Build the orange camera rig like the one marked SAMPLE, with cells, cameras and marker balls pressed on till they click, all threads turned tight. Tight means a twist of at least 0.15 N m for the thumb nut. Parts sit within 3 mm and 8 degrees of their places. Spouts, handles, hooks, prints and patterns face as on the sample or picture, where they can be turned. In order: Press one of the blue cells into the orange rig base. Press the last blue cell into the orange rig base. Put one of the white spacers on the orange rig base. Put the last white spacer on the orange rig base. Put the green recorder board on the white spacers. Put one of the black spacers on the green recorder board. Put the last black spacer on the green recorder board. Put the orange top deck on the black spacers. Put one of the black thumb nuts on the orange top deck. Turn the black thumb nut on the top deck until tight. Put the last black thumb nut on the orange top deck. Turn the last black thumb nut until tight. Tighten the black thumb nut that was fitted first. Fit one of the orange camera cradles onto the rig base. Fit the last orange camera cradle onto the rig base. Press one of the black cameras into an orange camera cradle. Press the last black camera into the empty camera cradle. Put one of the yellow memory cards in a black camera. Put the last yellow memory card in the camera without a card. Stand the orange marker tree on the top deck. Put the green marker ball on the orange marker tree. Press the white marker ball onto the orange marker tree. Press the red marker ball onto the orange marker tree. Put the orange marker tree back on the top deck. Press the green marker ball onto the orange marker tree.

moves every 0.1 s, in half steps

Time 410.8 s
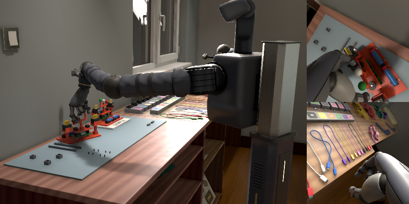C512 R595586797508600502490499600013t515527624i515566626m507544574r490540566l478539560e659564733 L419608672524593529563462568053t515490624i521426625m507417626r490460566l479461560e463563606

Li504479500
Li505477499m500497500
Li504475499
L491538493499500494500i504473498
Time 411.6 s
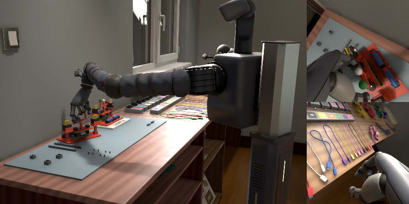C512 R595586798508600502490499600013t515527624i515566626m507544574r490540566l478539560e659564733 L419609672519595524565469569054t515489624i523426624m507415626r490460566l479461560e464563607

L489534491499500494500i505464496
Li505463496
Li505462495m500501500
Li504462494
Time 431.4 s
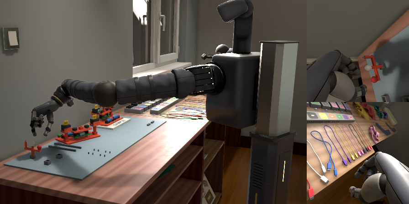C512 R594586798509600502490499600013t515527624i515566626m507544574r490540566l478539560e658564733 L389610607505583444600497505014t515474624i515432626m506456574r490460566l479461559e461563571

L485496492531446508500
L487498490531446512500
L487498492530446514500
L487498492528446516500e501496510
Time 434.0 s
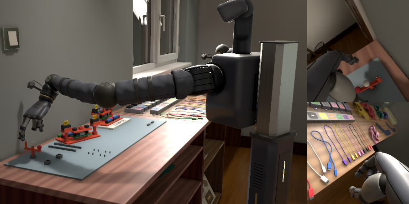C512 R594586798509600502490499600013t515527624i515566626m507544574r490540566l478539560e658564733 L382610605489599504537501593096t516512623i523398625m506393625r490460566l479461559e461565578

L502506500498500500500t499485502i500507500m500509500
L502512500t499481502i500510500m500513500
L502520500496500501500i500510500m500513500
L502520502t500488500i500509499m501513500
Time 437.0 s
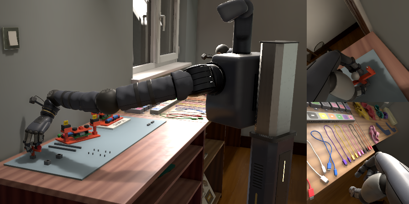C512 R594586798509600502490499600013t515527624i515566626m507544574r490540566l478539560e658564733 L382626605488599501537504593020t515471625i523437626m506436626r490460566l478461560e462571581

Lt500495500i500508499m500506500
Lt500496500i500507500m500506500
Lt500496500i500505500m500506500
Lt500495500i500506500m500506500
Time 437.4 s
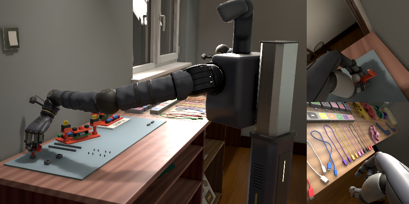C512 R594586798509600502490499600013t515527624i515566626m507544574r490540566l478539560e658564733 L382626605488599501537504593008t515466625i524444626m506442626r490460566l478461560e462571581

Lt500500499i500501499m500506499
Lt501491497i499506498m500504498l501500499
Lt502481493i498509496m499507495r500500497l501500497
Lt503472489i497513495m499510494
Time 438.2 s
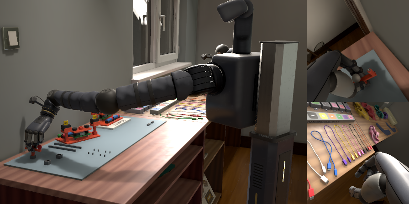C512 R594586798509600502490499600013t515527624i515566626m507544574r490540566l478539560e658564733 L382626605488599501537504593004t515464624i524446625m507445625r490460561l479461556e462571581

Lr500500497l500499498
hold
Lr500499497l500500498
hold
Ll500499498
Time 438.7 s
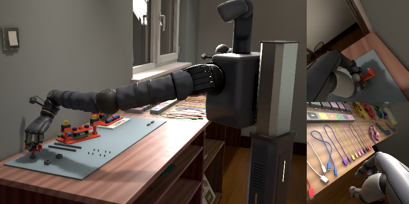C512 R594586798509600502490499600013t515527624i515566626m507544574r490540566l478539560e658564733 L382626605488599501537504593004t515464624i522445626m507445625r490459557l479460553e462571581

hold
Lr499499499
hold
L502494502
L502484502t502475490r500498499e497486496
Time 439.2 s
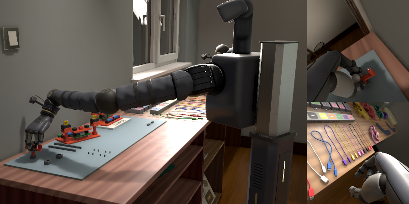C512 R594586798509600502490499600013t515527624i515566626m507544574r490540566l478539560e658564733 L382625606488599501537504593004t515464624i522445626m507445625r490458556l478459551e462571581

L504468502500504500500
L509452507500510500500
L522442517500520498500
L541442527500534498500
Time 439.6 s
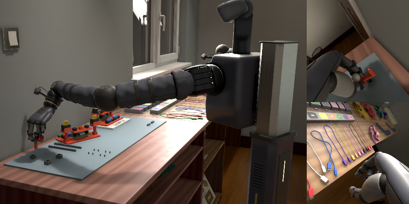C512 R594586798509600502490499600013t515527624i515566626m507544574r490540566l478539560e658565733 L384616608488599501544504590004t515464624i522445626m507445625r490457556l478459551e461567576

L559448540502550498500
L574456552502564498500
L583462559502572496500
L586464564502574496500
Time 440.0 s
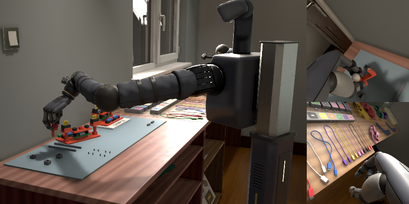C512 R594586798509600502490499600013t515527624i515566626m507544574r490540566l478539560e658565733 L399606618491599507578503563004t515464624i522445626m507445625r490457556l478459551e464564561

L580468567502574496500e512480457
L565476575502574496500e508484473
L547488585502576496500e501492496
L530500595501576496500
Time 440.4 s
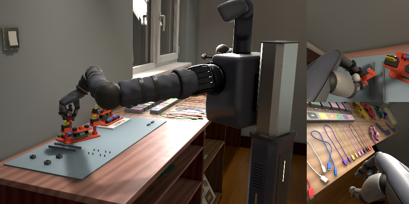C512 R594586798509600502490499600013t515527624i515566626m507544574r490540566l478539560e658564733 L414601634498599511599500513004t515464624i522445626m507445625r490457556l478459551e465561555

L515508603501574496500
L506512608501574496500
L502514605501572496500
L503516601501568496500
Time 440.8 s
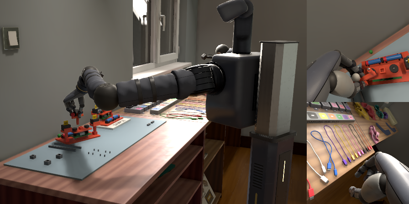C512 R594586798509600502490499600013t515527624i515566626m507544574r490540566l478539560e658564733 L416604658508599508589497455004t515464624i522446626m507445625r490457556l478459551e463564566

L503520587500560498500
L501522567502544500500
L499518540502528500500
R500500498 L500510516
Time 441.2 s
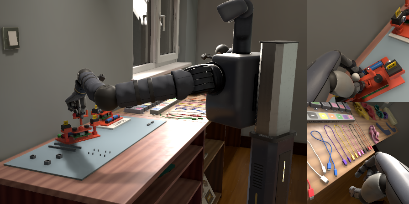C512 R594586798509600502490499600013t515527624i515566626m507544574r490540566l478539560e658564733 L417608670510599505572496431004t514464624i522446626m507445625r490457556l478459551e461567577

hold
L500500500
hold
L500502500502498500500
L500502498507496505500
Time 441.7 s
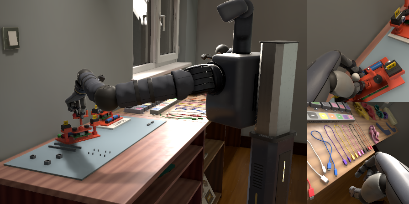C512 R594586798509600502490499600013t515527624i515566626m507544574r490540566l478539560e659564733 L417608671510599506572497431004t514464624i522446626m507445625r490457556l478459551e461568577

L501504496509496507500
L501508496
L500510498
L500512500
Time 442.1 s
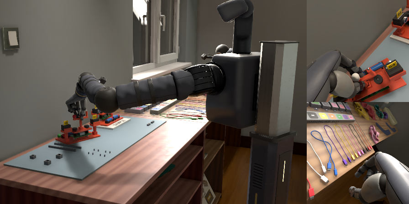C512 R594586797509600502490499600013t515527624i515566626m507544574r490540566l478539560e659564733 L417609670507599510574502432004t514464624i522446626m507445625r490457556l478459551e462569574

L500510500
L500510500e500498498
L500510500e500496498
L500510500t504475490i499513495m498512494
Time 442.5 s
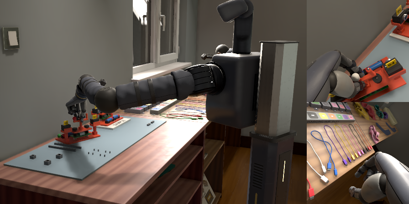C512 R594586798509600502490499600013t515527624i515566626m507544574r490540566l478539560e659564733 L417612670507599510574502432004t514464624i522446626m507445625r490457556l478459551e462569574

L500512500
L500512500
L500508500
Lt504475489i496511495
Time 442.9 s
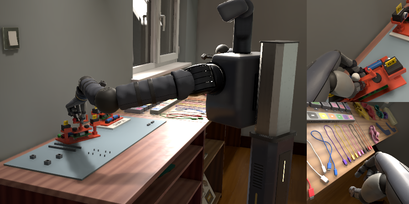C512 R594586797509600502490499600013t515527624i515566626m507544574r490540566l478539560e659564733 L417614670507599510574502432004t515464624i525446626m506445625r490457556l478459551e462569574

hold
L500506500500500498500
hold
L500506498500500500500i498513495
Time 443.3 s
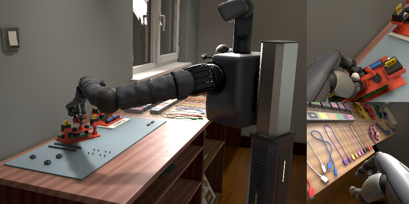C512 R594586797509600502490499600013t515527624i515566626m507544574r490540566l478539560e659564733 L417614670507599511574502432004t515464624i523445626m506445625r490457556l478459551e462569574

hold
hold
L502512500
L502516500
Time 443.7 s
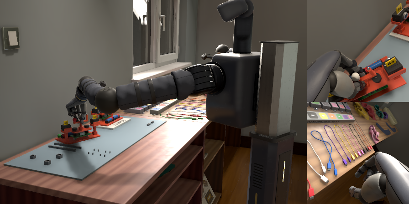C512 R594586797509600502490499600013t515527624i515566626m507544574r490540566l478539560e659564733 L417614670507599511574503433003t515464624i525446626m506445625r490457556l478459551e462569574

L502520498
L502522498
L502524498
hold
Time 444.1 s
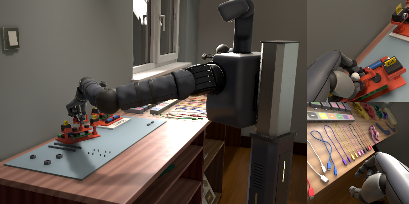C512 R594586797508600502490499600013t515527624i515566626m507544574r490540566l478539560e659564733 L417614670506599512574503433003t515464624i525446626m506445625r490457556l478459551e462570574

Lt504475490m499511495
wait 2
L500510500498500500500t502487496i498506498m500505498
L500502500500500500500t500500499i500501500m501500500
L500500500t500501500i500499500m500499500
Lt500502500i500497500m500497500
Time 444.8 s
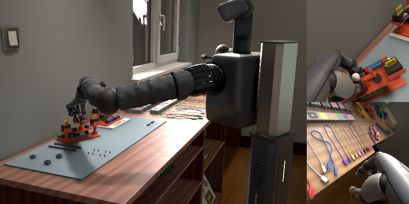C512 R594586798509600502490499600013t515527624i515566626m507544574r490540566l478539560e659564733 L417614670506599512574504433007t515466624i525445626m506444625r490457556l478459551e462570573

Lt500503500i500496500m500496500
L502498500t500507500i501489500m500492500r500501502l500501502
L500488500t500507500i500489499m500491500r500504503l500501504
L500474500t500504500i499492499r500501505l500501503
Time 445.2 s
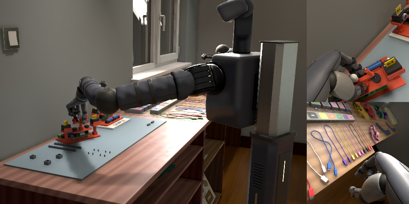C512 R594586798509600502490499600013t515527624i515566626m507544574r490540566l478539560e659564733 L417613670506599512574503433018t515471624i525438626m506438625r490458557l478459552e462569573

L500450500r500501503l501501505
L500430500i499500500r500499505l501501504
L500424500l501501504
L500432500r500499503l500500502
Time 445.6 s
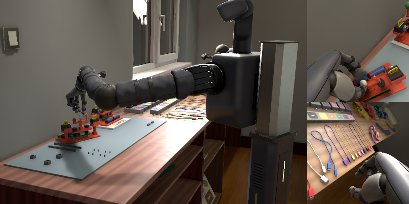C512 R594586798509600502490499600013t515527624i515566626m507544574r490540566l478539560e659564733 L417600670506599512574504433025t515473624i524433625m506433625r490459563l479461558e461565574

L500458500r500500502l500500501
hold
hold
Lr500501501
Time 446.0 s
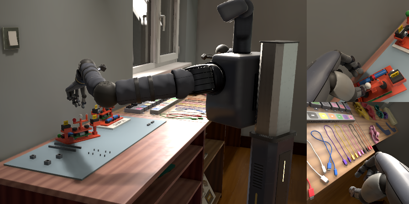C512 R594586798509600502490499600013t515527624i515566626m507544574r490540566l478539560e659564733 L417595670506599512574503433025t515473624i524433625m506433625r490459565l478461559e461564574

hold
hold
hold
B500500498
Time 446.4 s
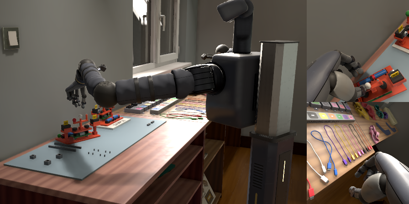C512 R594586798509600502490499600013t515527624i515566626m507544574r490540566l478539560e659564733 L417595670506599512574503433025t515473624i524433625m506433625r490460566l478461559e461564574

B500500488
B500500471
R504500501 L503498504 B500500453
R508502503 B500500441
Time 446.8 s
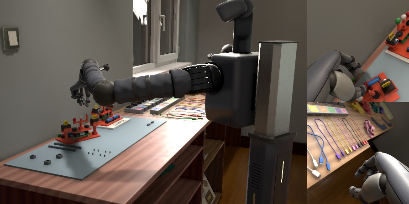C512 R608586797509600502498499600013t515527624i515566626m507544574r490540566l478539560e668564728 L422595683507599512569503427025t515473624i524433625m506433625r490460566l478461559e459564585

L503498504 B500500435
B500500434
R500498498 B500500440
R498498498 B500500451
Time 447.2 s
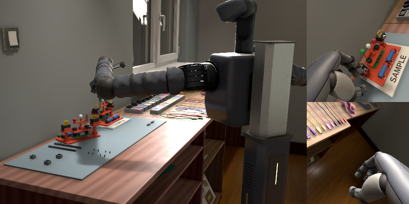C512 R645586791509600500517499599013t515527624i515566626m507544574r490540566l478539560e690564712 L440595716509599510553503416025t515473624i524433625m506433625r490460566l478461559e457564611

B500500466
R496500499 L498500498 B500500484
R494498501 L495500495
hold
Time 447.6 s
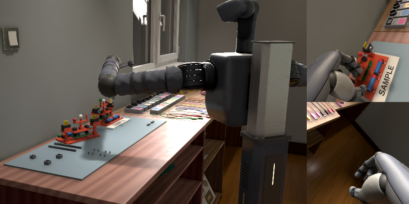C512 R656586788509600499523499597013t515527624i515566626m507544574r490540566l478539560e696564706 L447595725510599509548503412025t515473624i524433625m506433625r490460566l478461559e457564620

L498502498
hold
hold
hold
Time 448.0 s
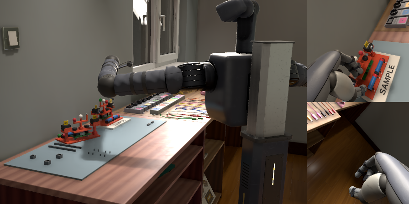C512 R655586788509600499523499597013t515527624i515566626m507544574r490540566l478539560e695564707 L447595724510599509548503412025t515473624i524433625m506433625r490460566l478461559e457564619

hold
L489504493500490500500
L478510483502478498500
L462520467504462499500
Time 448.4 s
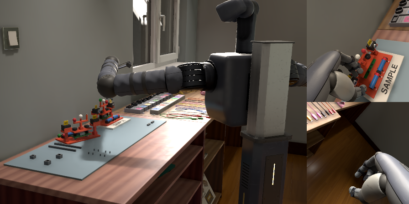C512 R655586788509600499523499597013t515527624i515566626m507544574r490540566l478539560e695564707 L444596723509599510555504416025t515473624i524433625m506433625r490460566l478461559e457564618

L447528455504446499500
L433534445504434499500
L427536442506428499500
L427538442506426499500
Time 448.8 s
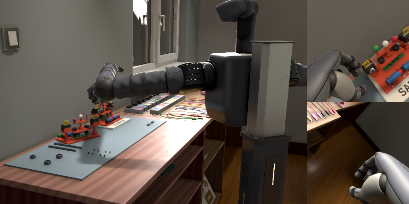C512 R655586788509600499523499597013t515527624i515566626m507544574r490540566l478539560e695564707 L433602714505598517582505443025t515473624i524433625m506433625r490460566l478461559e456566610

L427538442506424501500
L427538442506424503500e502508500
L427538442506426503500
L427538444506426503500
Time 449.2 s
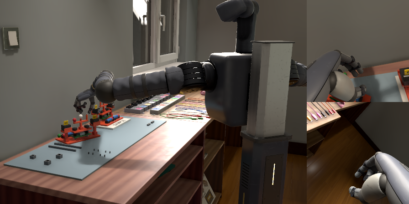C512 R655586788509600499523499597013t515527624i515566626m507544574r490540566l478539560e695564706 L415611700492597521600507502025t515473624i524433625m506433625r490460566l478461559e457568610

L427538444504424502500
L427538444503424504500
L429540444503426506500
L438542452503436506500
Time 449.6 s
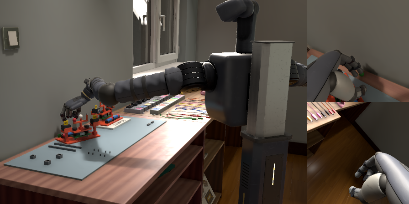C512 R655586788509600499523499597013t515527624i515566626m507544574r490540566l478539560e695564706 L398619688479596517584509554025t515473624i524433625m506433625r490460566l478461559e459572618

L448544463501448504500
L467544476500466502500
L483540488500480502500
L493524493
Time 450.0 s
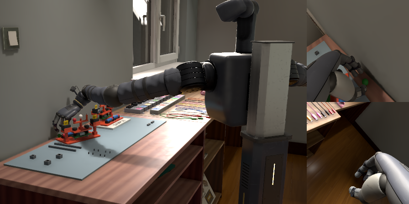C512 R655586788509600499523499597013t515527624i515566626m507544574r490540566l478539560e695564706 L390628682473596510565510575025t515473624i524433625m506433625r490460566l478461559e463576627

L498508498
hold
hold
L500506502i500499500
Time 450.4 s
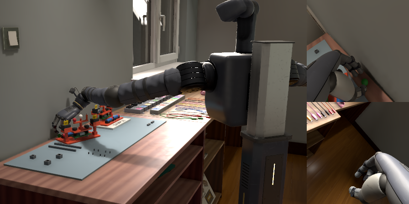C512 R655586788509600499523499597013t515527624i515566626m507544574r490540566l478539560e695564706 L390629681472596510564510576025t515473624i524433625m506433625r490460566l478461559e463576628

L498514502t501494499i500502500m500503499
L498518502t500499500i500501500m500502500
L498516500t501493498i500503499m500503499r500500499
L498514502t500502500i500499500m500499500r500500501e501498508
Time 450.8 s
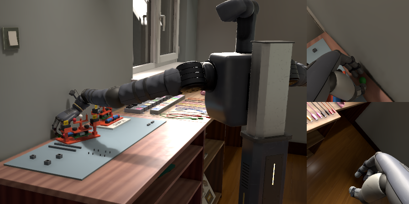C512 R655586788509600499523499597013t515527624i515566626m507544574r490540566l478539560e695564706 L389632682473596510564510576020t515470624i524435625m506435625r490460566l478461559e464577629

L498512502t500495499i500503499m500502499r500500499l500500499
L498508502t501490498i499505499m500505499r500500497l501500497
L498506500t501485496i499508498m500507498
Lt500506501i500497501m500498501r500500501l500500501
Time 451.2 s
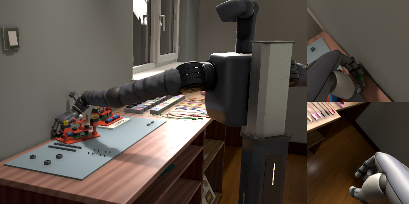C512 R655586788509600499523499597013t515527624i515566626m507544574r490540566l478539560e695564707 L389634682473596510564510576011t516464622i523438624m506438624r490460564l479461557e464577631

Lt499510503m500495502l500500502
Lt499512503i501495502m500495502
Lt499505501m500498501r500500501l500500501
Li501500500
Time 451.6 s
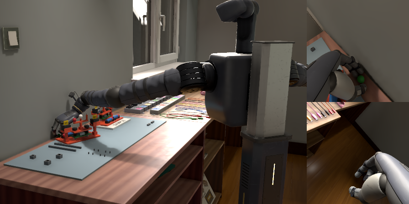C512 R655586788509600499523499597013t515527624i515566626m507544574r490540566l478539560e695564707 L389634682472596510564510576022t515471625i524434626m506434626r490460565l479461559e464577631

Li500501500
hold
hold
L500502500
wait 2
Lt500496500i500507499m500506499
hold
